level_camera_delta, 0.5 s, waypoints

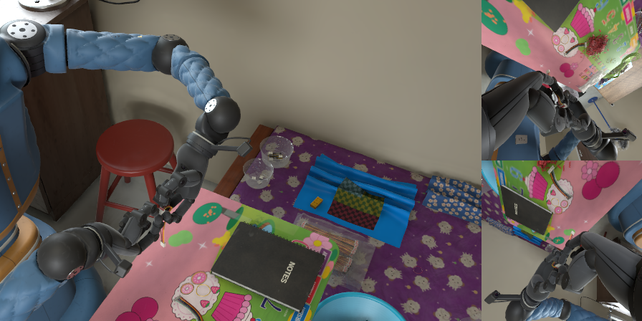R -127 786 622, 58 -9 81, -2 99 13, 0, tips 17 37 108, 25 54 109, 6 45 63, -14 43 56. L -123 785 624, -60 -4 -80, 8 -100 -1, 6, tips 17 -30 107, 25 -63 108, 6 -44 75, -13 -40 66. Camera 1254, 3 72 69, 100 -4 0

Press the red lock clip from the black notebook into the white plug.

R500500500t501506497i500496497m500500500r500500500 L504500505501508481501t500500500i500500500m500500500r500500500
